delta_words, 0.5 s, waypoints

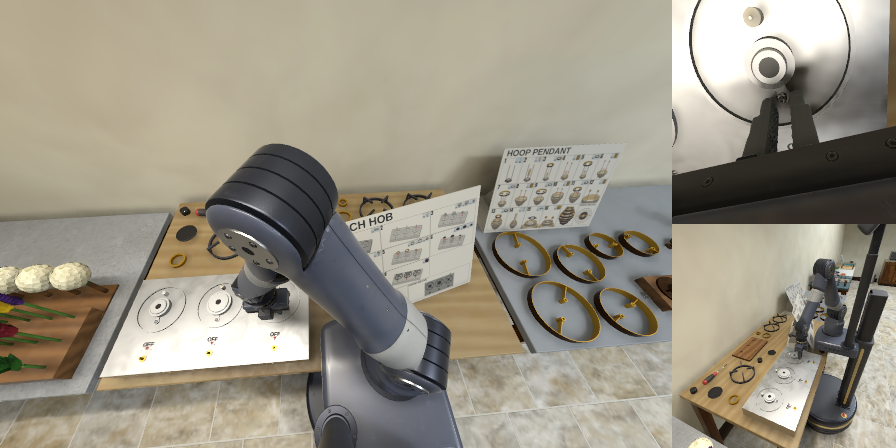R -181 697 189, 1 100 0, 100 -1 8, 15. Base. Camera 778, 0 81 59, 100 0 0

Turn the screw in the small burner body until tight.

R right 4 down 2 away 2 ccw 38 close 7 B500500500
